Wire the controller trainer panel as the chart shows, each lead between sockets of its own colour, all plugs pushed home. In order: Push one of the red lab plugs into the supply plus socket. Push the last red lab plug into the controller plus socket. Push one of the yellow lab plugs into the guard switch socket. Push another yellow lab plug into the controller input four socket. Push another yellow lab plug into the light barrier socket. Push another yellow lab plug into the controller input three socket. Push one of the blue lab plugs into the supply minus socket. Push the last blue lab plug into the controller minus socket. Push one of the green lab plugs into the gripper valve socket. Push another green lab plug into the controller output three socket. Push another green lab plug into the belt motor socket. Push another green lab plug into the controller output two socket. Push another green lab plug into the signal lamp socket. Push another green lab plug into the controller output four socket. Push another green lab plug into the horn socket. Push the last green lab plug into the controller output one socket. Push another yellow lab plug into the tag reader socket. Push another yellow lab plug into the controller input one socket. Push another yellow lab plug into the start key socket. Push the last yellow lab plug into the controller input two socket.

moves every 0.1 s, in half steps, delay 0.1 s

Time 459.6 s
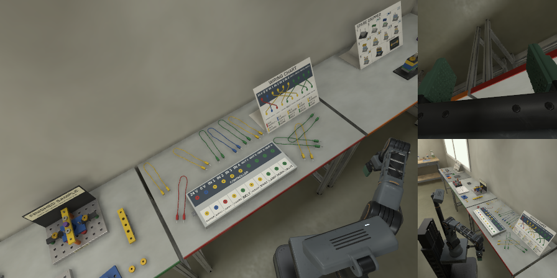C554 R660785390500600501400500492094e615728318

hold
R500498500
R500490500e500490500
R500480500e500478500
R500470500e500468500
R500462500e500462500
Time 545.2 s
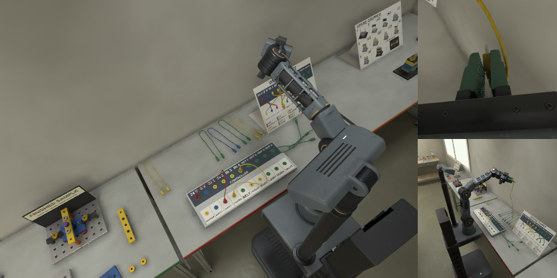C554 R548653466527531591411472536012e579669355

R354496497509462523500
R354494497509464525500
R353494498507466525500
R353494498507466525500
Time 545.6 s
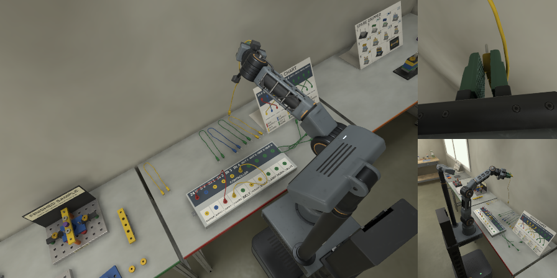C554 R518652465499528596411455512012e574669360

R354494497508468527500
R354492495506468527500
R356492495506470527500
R360492496506472527500
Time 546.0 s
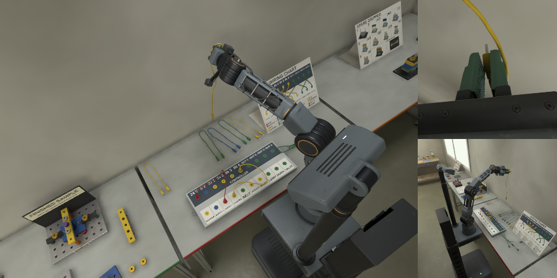C554 R488650464472521594421439490012e563672367

R369492496508476527500
R379496496506478527500
R391514496502480522500
R403534497499482516500
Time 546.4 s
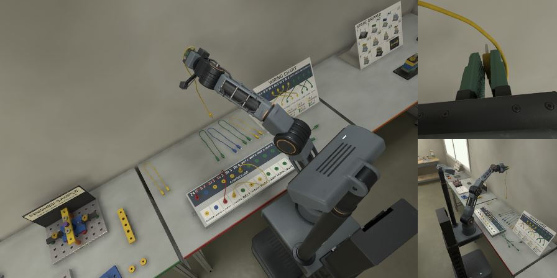C554 R462649463454511588437426476012e548680375

R414566497497486505500
R425594495491488494500
R439622492486490482500
R453640489485494477500
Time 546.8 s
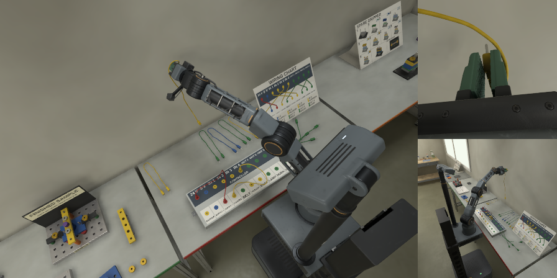C554 R444665462446514583440425474012e539687379

R466654483484494471500
R476658474481494469500
R493654456481494467500
R506650442481492465500
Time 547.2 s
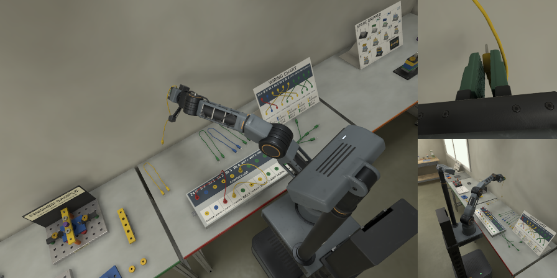C554 R437697458447535578426436479012e536688378

R517640425481490467500
R522634418481490467500
R523628412483488469500
R522626410485488468500
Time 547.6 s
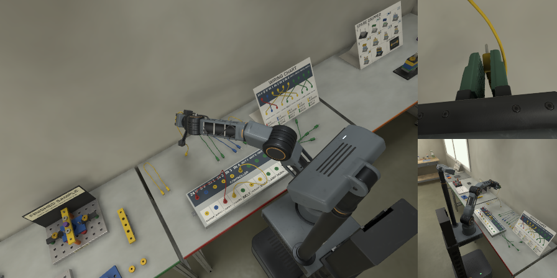C554 R440726443453556568414452481012e538685373

R522620408488486470500
R522616406488486470500
R525610401488484472500
R526604397490484473500
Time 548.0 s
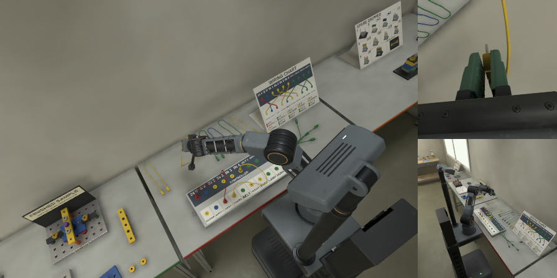C554 R445751423461571558408469475012e538684368

R527594392493482475500
R528584388493480475500
R531572381493478477500
R532560377496476478500
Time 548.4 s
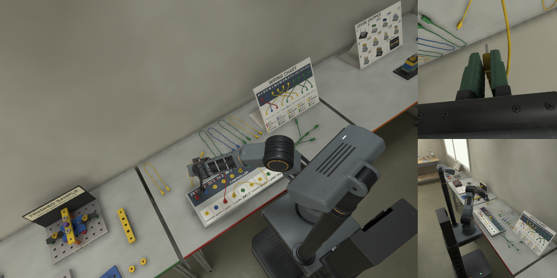C554 R450770400467580549408485464012e536684362

R533546373496472482500
R535536370497470484500
R537530370499470486500
R536532374499470486500
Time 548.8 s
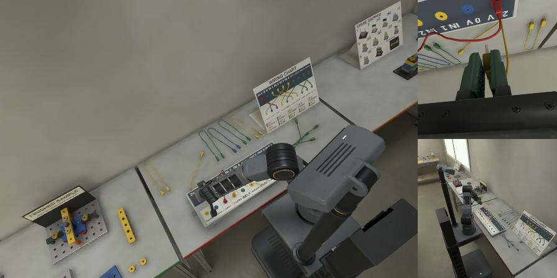C554 R457780373469585542416495446012e537683353

R531550394500474490500
R525566421501482494500
R503570473500494498500
R481562516498506500500
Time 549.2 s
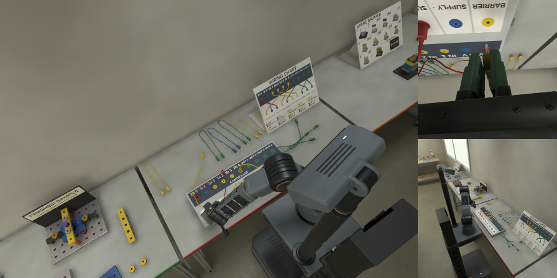C554 R463791354468587538425501433012e535684345

R474544532496508503500
R482524522498506502500
R492508510
hold
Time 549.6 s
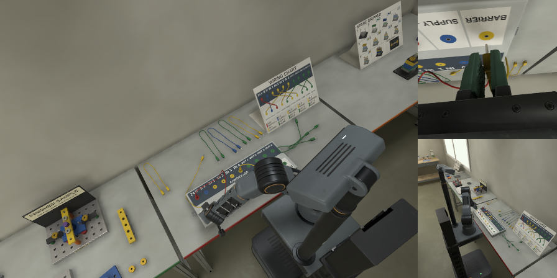C554 R459799359469587538422500437012e528690345

hold
hold
R504504497498500502500
R503512495499500504500
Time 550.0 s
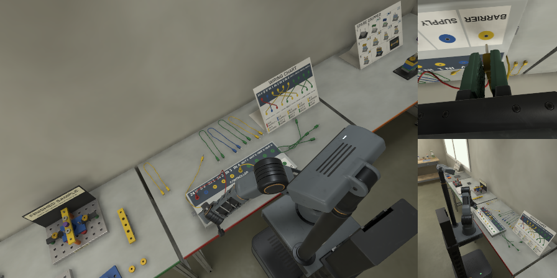C554 R459799359469587538422500437012e527691346

R503514495
R499514496
R500512498
R500512500
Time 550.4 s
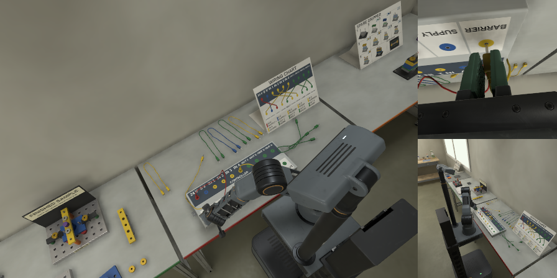C554 R459802358467587538422498437012e526692345

R500508500
hold
hold
hold
R502510500
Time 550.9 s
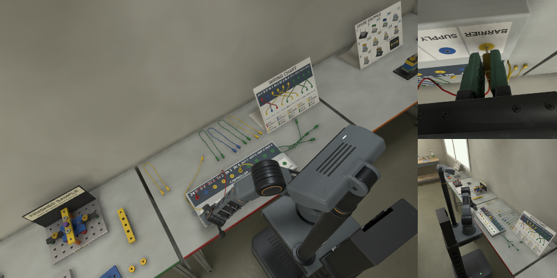C554 R459804358467586538422498437012e525693345

R502518500
R500522500
R500522500
hold
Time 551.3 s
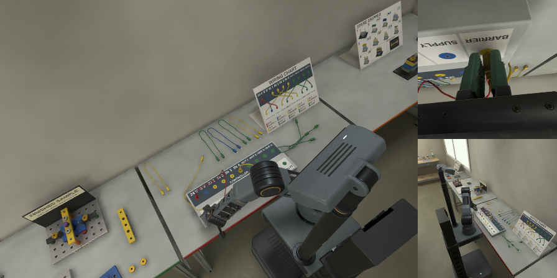C554 R459806358467586538422498437012e524694345

hold
R498500500500500500500
hold
hold
hold
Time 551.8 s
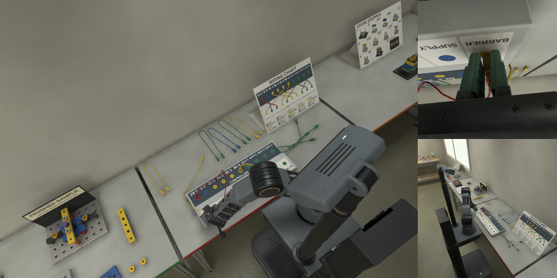C554 R459806358467586539422498437012e524694345

R500500500500500500500
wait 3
R500500500500500500514
R500500500500500500512
hold
hold
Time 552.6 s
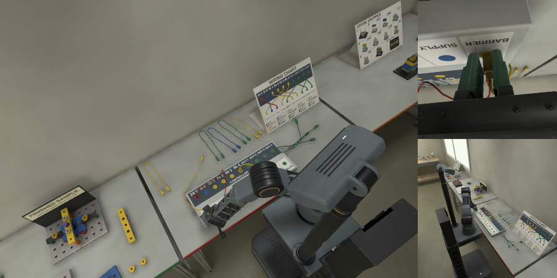C554 R459806358467586539422498437020e523694344

R500500500500500500508
R503484495
R506460491
R511426492503496495500
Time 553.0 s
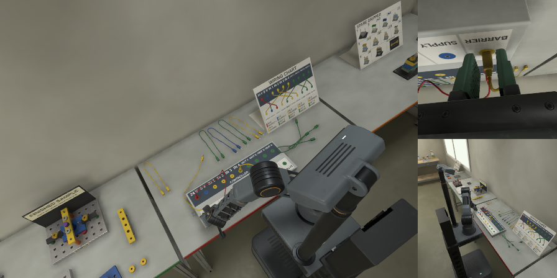C554 R459804357467586539422499437029e524694344

R513396502510490488500
R511392516512484481500
R506406531513480473500
R499424547512476467500
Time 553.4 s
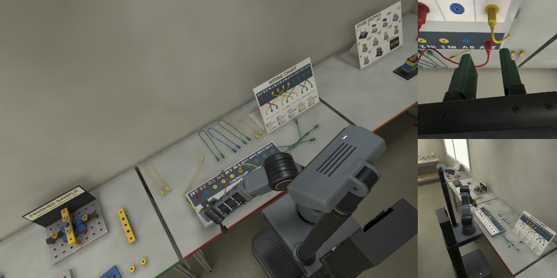C554 R462784359472586542428510431032e535684345

R495436556509472463500
R494448560506468462500
R494454560506466460500
R492462563506464460500
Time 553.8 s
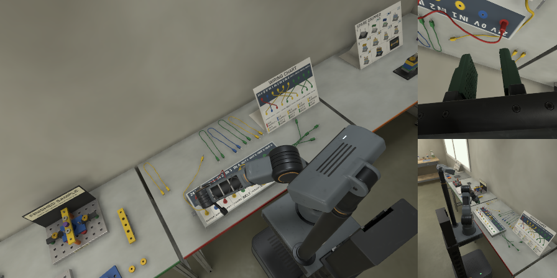C554 R461772370486590542449530419032e539681350

R492468563504462460500
R493476565506462462500
R491484567508462462500
R490492569508462462500
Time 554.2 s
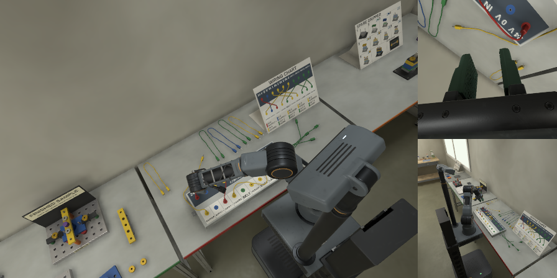C554 R460765383500590544483543412032e536683355

R490496571510464459500
R490500571510464461500
R490504571510464461500
R490508571508462462500
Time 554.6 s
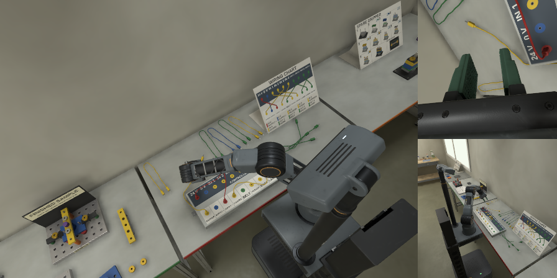C554 R457765398512585551520549415032e529689360

R490512571510462461528
R488516572510464461500
R486522572510464461500
R487532574510464461500
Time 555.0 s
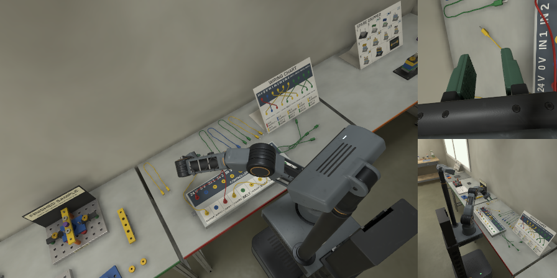C554 R455767413521576561554543428040e522697365

R485540575510464461500
R485548575510464461500
R484556573511462463500
R486566570511462463500
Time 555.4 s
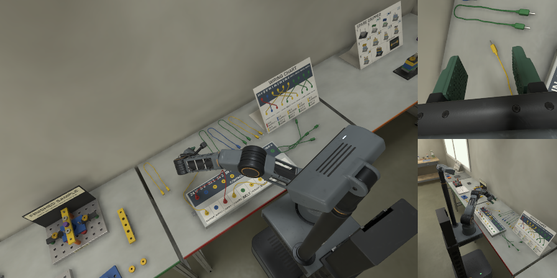C554 R452776429524565572581527448060e515709370

R487576566511464463500
R490586559509468465500
R492590549507474472500
R496580531504482481500
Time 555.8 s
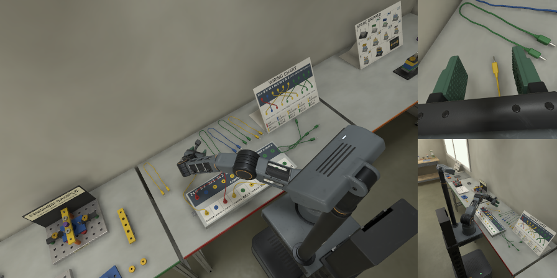C554 R450792443521554581595507470060e510724376

R499562515502490489500
R499538504502494498500
R500516500
hold
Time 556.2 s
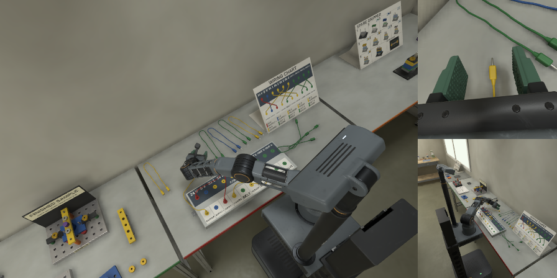C554 R449803446519551584597500477060e508735379

hold
R500502498500502500461
R500514498500504500500
R500528498500506498500
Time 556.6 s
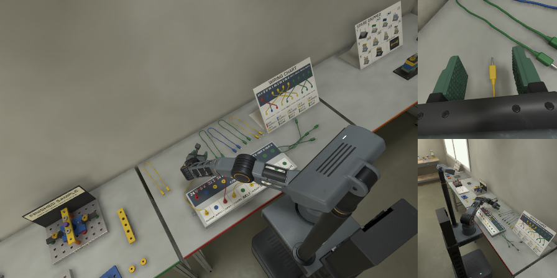C554 R450804446520551583597501476059e508735378

R500534498500506498500
R500534498500508500500
R500534498
R500534500
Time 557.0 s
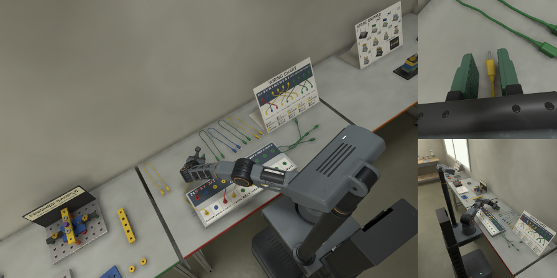C554 R449811445524552582596500472023e507744378

R500528500
R500520500
R500510500
hold
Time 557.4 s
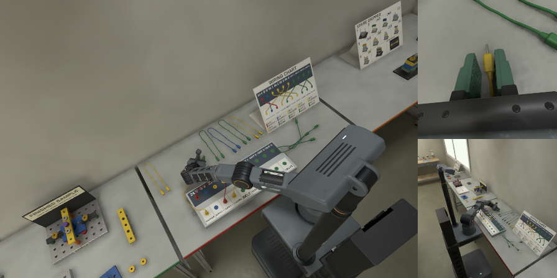C554 R449816445524551582596500471021e507751378

hold
R500502500500500500479
hold
hold
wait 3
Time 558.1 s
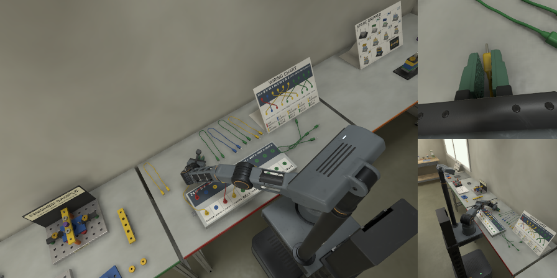C554 R449816445524551582596501472012e507751378

hold
hold
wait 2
R500474502498500498500
R500442502496500499500
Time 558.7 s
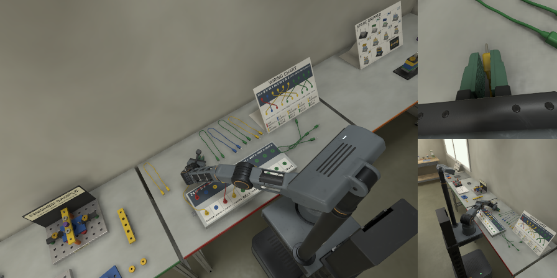C554 R449816445524551582596500472012e507751378

R502404502489498498500
R510388498481498496500
R519378494471494496500
R532382485458490496500
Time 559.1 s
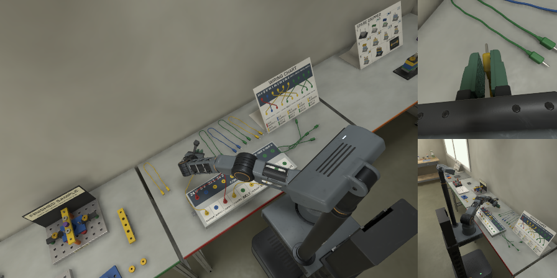C554 R450796445524559577596495474012e509733379

R547390478448486496500
R554402473442484496500
R546430474448486496500
R534458479456488497500
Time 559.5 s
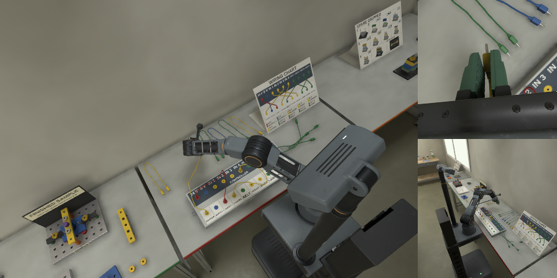C554 R460775440518582554598486488012e520706379

R529476482461488498500
R529478482463488497500
R531482481463490497500
R531490481461488498500
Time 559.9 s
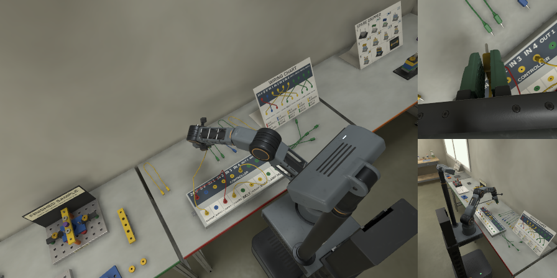C554 R466769436516594531599483501012e528698381

R531496481459488498500
R533498481459488498500
R532510479456486497500
R532526477454484497500
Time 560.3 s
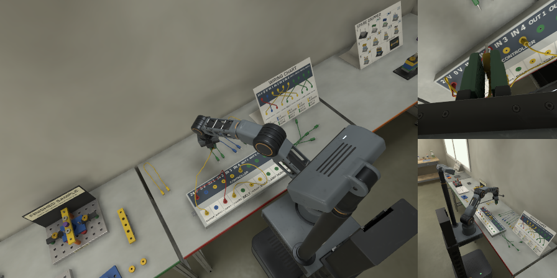C554 R473768432515599504598484515012e532695384

R534536479453486497500
R536540476453486497500
R542562467451484498500
R546588456449484500500
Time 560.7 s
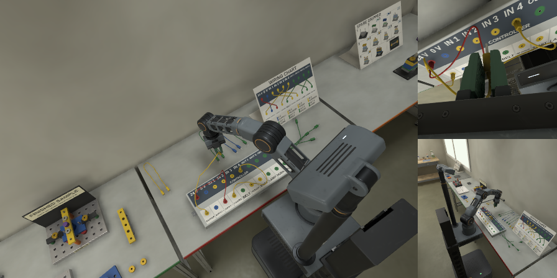C554 R480776427518595473595491530012e532699390

R546598446459488500500
R541588439476494501500
R532562445490498500500
R521538461
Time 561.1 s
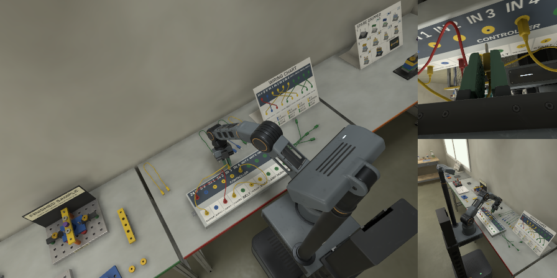C554 R489795415521585452592500539012e531705395

R511518483
R503506495
hold
hold
R500508502500500502500
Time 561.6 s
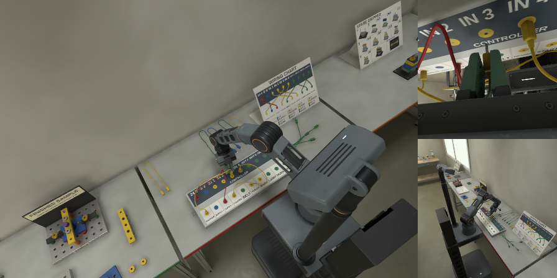C554 R491799412521585451592500539012e531704394

R503516504
R503518504498500502500
R500514502
R500514500
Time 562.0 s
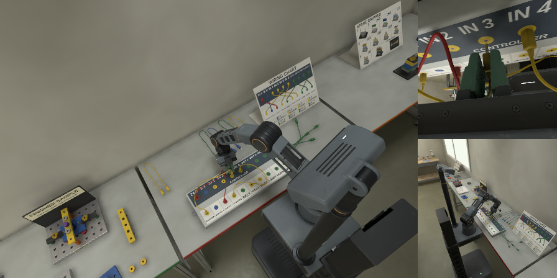C554 R491802412519585451592501539012e531705395

R500514500
hold
hold
R500502500
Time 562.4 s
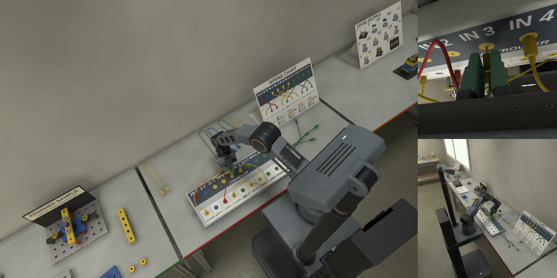C554 R491804412520585451592501539012e530707395

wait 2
R500510500
R500518500
R500522500
R500522500
R500518500
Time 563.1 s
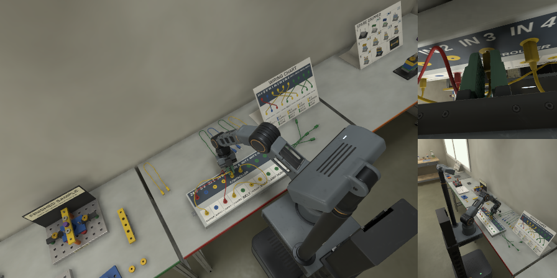C554 R491806412520585451592501539012e529708396

hold
hold
R498500500500500500500
hold
hold
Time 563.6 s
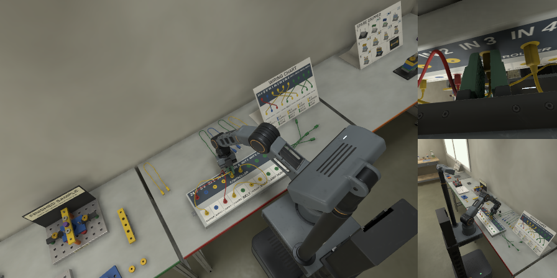C554 R491806412520584450592501539012e529709396

hold
R498502500500500500514
R498502502500500500512
hold
hold
